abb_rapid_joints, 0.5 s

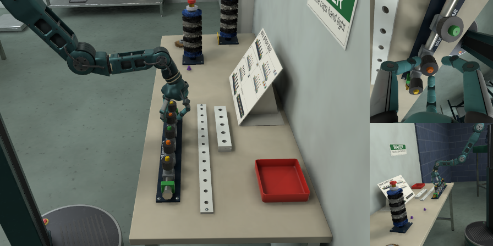R joints 15 26 66 -6 -65 -167, 526 -120 115, -19 10 -98, -87 44 22, 51, tips 0 -34 152, 29 17 152, -29 17 152. Torso joints 839. Base. Camera 143 -1209 895, 31 75 -58, 92 -40 -3
MoveAbsJ [14.5,25.8,66.3,-6.2,-65.4,-166.7], vmax, fine, tool0;
g_MoveTo 50.9;
Set_thumb [0.0,-33.7,151.8];
Set_index [29.2,16.8,152.2];
Set_middle [-29.3,16.9,152.2];
Set_torso [838.7];
Set_base [0.0,0.0,0.0];

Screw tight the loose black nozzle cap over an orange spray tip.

MoveAbsJ [14.7,25.6,66.1,-5.3,-64.4,-168.5], vmax, fine, tool0;
g_MoveTo 51.4;
Set_thumb [0.0,-34.0,151.8];
Set_index [29.3,16.9,152.1];
Set_middle [-29.1,16.5,151.8];
Set_base [0.1,0.0,0.0];
